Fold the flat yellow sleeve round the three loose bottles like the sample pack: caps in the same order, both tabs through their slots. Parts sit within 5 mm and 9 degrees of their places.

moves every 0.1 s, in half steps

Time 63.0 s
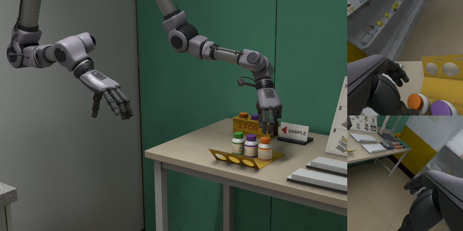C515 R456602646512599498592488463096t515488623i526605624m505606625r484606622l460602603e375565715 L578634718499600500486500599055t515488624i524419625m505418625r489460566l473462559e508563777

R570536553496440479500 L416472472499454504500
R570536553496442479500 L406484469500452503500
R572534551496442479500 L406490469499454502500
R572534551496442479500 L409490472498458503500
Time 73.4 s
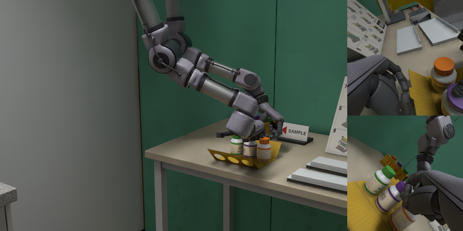C515 R568651713529588538524455586000t533578594i527611620m505540564r489537559l473536554e493566688 L587653739482595476410493543000t516463607i521449608m505456569r489459561l473461555e504569777

Ri500496503 Lt500497500i500504499m500501500
Lt500496499i500504498m500500499r500500499
Ri499495502 Lt500495498i499505498l500500499
Ri500497501 Lt500494498i499505497m500499498
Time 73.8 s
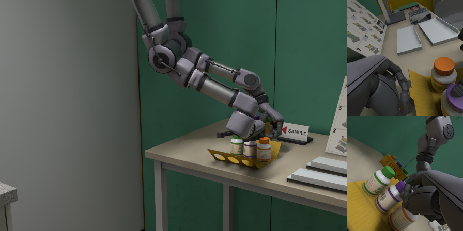C515 R568650713529588538524455586000t533578594i527611621m505540564r489537559l473536554e493566688 L587653739482595476410493543000t516461607i521451608m505456568r488459560l473461555e504569777

Ri500497501 Lt500498499i500503499m500500497r500499497l500499498
R500500500500500500500i500496501 Lt500500501i500501501m500500497l500499498
Lm500500499r500500499l500500499
Li500501500m500500501r500500501l500501501
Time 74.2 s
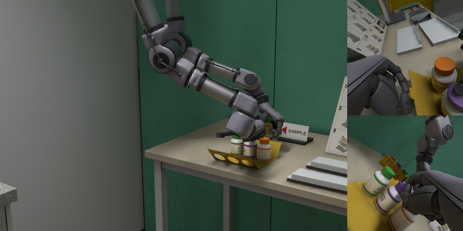C515 R568650713529588539524454586000t533578594i526609622m505540564r489537559l473536554e494566688 L587653739482595476410493543000t515462608i521451609m505456566r488458559l473461554e504569777

Ri500496501 Lt501498499i500502499m500500502
Ri500497501 Lr500500502
Lm500500501
L500496500t500501500i500498500m500500502r500501502l500500501
L502490501t500508501i501488501m500500504r500501503l500501503
R492492494496500502500 L498484499495506504500t500516501i502479501m500500506r500501505l500501504
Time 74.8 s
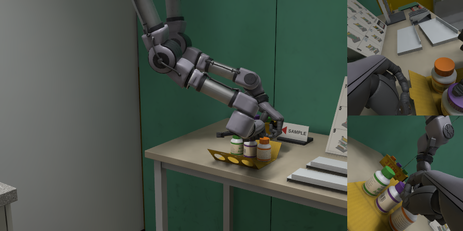C515 R568650713529588538524454586000t533578594i526609621m505540564r489537559l473536554e493566688 L587652739482595476410493543000t515463608i521448609m505456569r489459561l473462555e504570777

R482480487495502504500i500498501 L494478495490512510500t500516502i502480501m500500505l500501504
R468472463490506510500 L485472486485518514500t500512501
R458470436482512517500i500502499 L478470476484520515500t500505500r500500501
R450478413482512517500i500502499 L469468462484520515500t500502499
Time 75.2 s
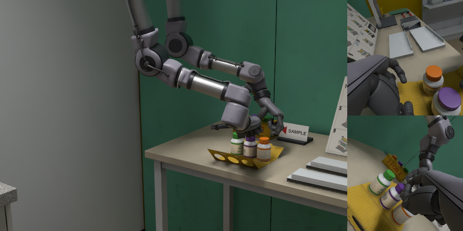C515 R562645705524592530531464588000t533578594i526608622m505540564r489537559l473536554e481569691 L584647736470591470416490554022t515479609i523428610m505456574r489460566l473463559e506570780

R447494408488510513500i500502499 L461468448482520517500
R445506399490508513500 L460480443480522517500
R447512403489510514500i500501500 L466498452480524517500
R454524421488510513500 L477512470486516512500
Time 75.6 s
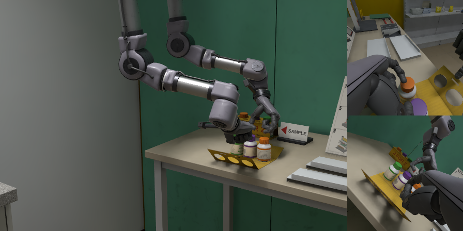C515 R550645684516597520540475588000t533578594i526610621m505540564r489537559l473536554e470570682 L575643725455582465427489568023t515480609i523428610m505456574r489460566l473463559e509569777

R455540439488510513500 L488518486
R471548468490506510500 L494520495
R499546502 L498514499
R522540527 L503508500
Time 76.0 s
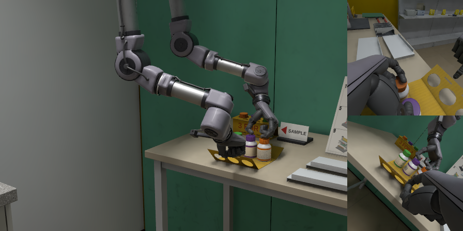C515 R544655676510599513546484587000t533578594i526610621m505540564r489537559l473536554e470570678 L573646723452580464429489570023t515480609i523428610m505456574r489460566l473463559e511569777

R530534540500500500500 L502504501
R530534540
R528538536 Li500498501
R521534526
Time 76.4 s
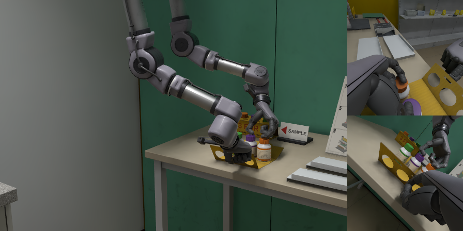C515 R550663684510599513546484587000t533578594i526610622m505540564r489537559l473536554e480569681 L573646723452580463429490570022t516480608i523429609m505456574r489460566l473463559e511569777

R516524519
R509510514 Li500498501
R507494510
R506484509i500501499 Li500497501
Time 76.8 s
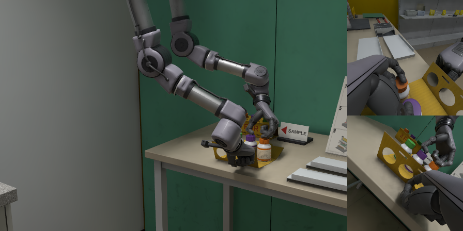C515 R553665687510599513546484587000t533578594i526609622m505540564r489537559l473536554e485568682 L573646723452580463429490570023t516480608i523428609m505456574r489460566l473463559e511569777

R505478506
R507472508 Lt500499500
R509470512
R512468514501498498500i500503499
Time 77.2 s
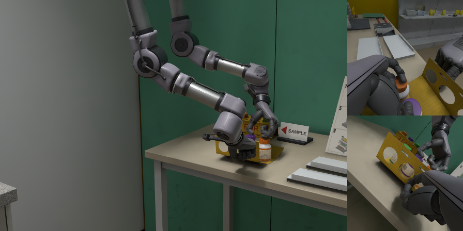C515 R554660689510599513546484587000t533578594i526608622m505540564r489537559l473536554e481569685 L573646723452580463429490570022t516479608i523428609m505456574r489460566l473463559e511569777

R517464518504494495500i500504499
R521466518506490492500
R523470520506488492500i500504498 Lt500501500
R524476521506490492500i500504498 Li500497502
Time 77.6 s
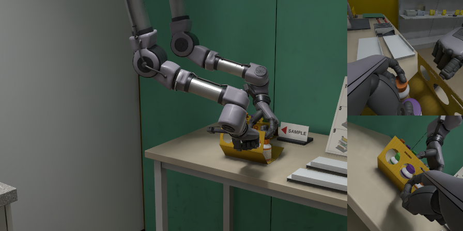C515 R558653693514598517539479590000t533578594i526610621m505540564r489537559l473536554e482569687 L573646723452580463429490570022t516479608i523428609m505456574r489460566l473463559e511569777

R523482522505490494500
R505494506503498500500i500502500
R480506483498508506500
R462512464493514510500
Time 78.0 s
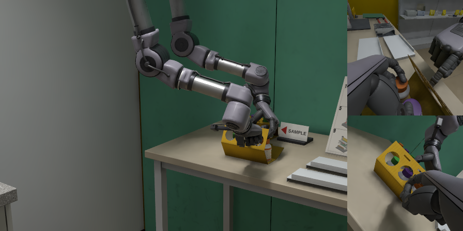C515 R559651694515597518538477590000t533578594i527612621m505540564r489537559l473536554e482569688 L573646723452580463429490570023t516480608i523427610m505456574r489460566l473463559e511569777

R459512462492516511500 L499504502
R472508471494512508500 L506494509503498500500
Ri500498500 L514480521504496498500
R498500499 L532488544505490496500i500501500
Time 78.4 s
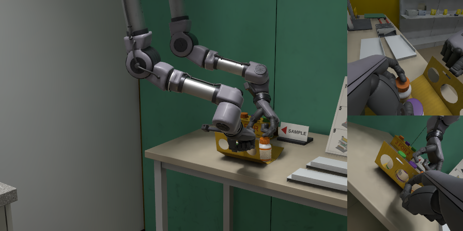C515 R553653687510599513546484587000t533578594i527612621m505540564r489537559l473536554e476570687 L575644725453581464428489569024t516480608i523425611m505456574r489460566l473463559e510569778

L548514566508484493500i500502499
L557538578509480492500
L563554582509478492500i500501499
L551564566508478489500
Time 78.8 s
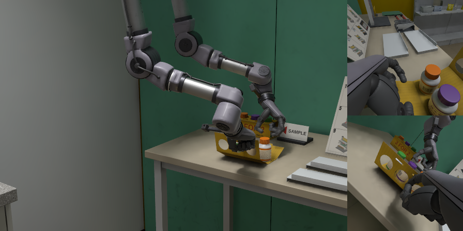C515 R553653688510599513546483587000t533578594i526610621m505540564r489537559l473536554e476570687 L587651740462585463419490558024t516480608i523427610m505456574r489460566l473463559e517569786

L528568539508480489500
L508562513508486493500
L498546499
L498528496501498498500
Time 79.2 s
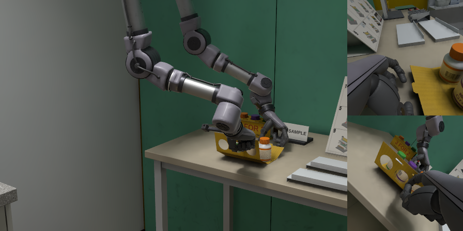C515 R553653688510599513546484587000t533578594i526610621m505540564r489537559l473536554e476570687 L591664745470588463413491549023t516480608i523427610m505456574r489460566l473462559e524567786

hold
hold
hold
R502498501 L489500484498500503500
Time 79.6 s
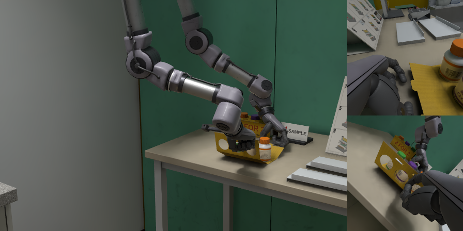C515 R553653688510599513546484587000t533578594i526610621m505540564r489537559l473536554e476570687 L591665745471588463413492548023t516480608i523427610m505456574r489460566l473462559e525567785

R505496504500498500500 L480498473492500507500
R515488514502494497500 L482492477486500509500
R526480525505492494500 L490484490482500514500
R535480536507488490500i500499501 L496478495480500517500
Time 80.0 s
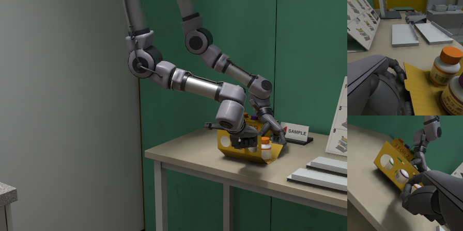C515 R556650691512598515542481589000t533578594i526610621m505540564r489537559l473536554e478570688 L587663740465582455414490549023t515480608i523427610m505456574r489460566l473462559e526567785

R538484539507484490500 L494476491478500516500
R541492538507484490500 L492476487486498509500t500499500
R538500539507486490500i500502500 L488478486
R529504532505490494500i500502499 L483480480
